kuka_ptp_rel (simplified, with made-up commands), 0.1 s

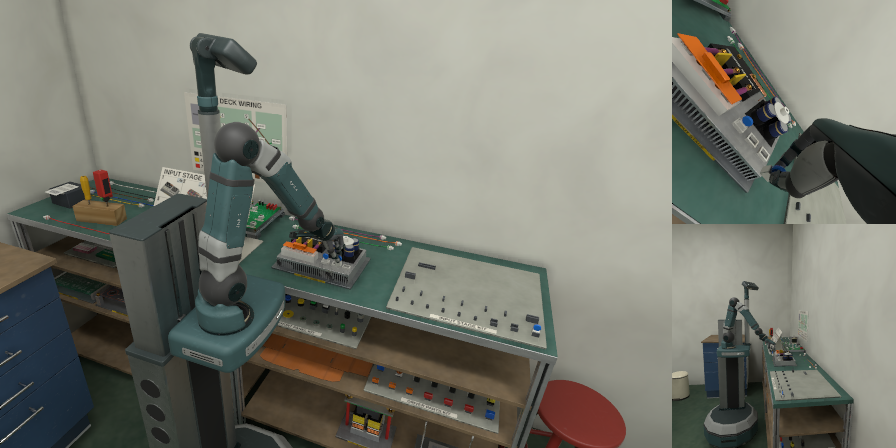R joints -69 5 138 -8 -21, 217 417 128, 26 7 -96, 7 99 9, 0, tips 15 38 124, 16 54 125, 7 45 63. Torso joints 608. Base. Camera 591 -732 867, -29 84 -45, 94 34 4

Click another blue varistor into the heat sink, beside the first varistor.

PTP_REL {A1 0.11, A2 0.06, A3 -0.04, A4 0.00, A5 -0.05}
SET_base({forward -10.8, left 0.0, turn_left 0.00})
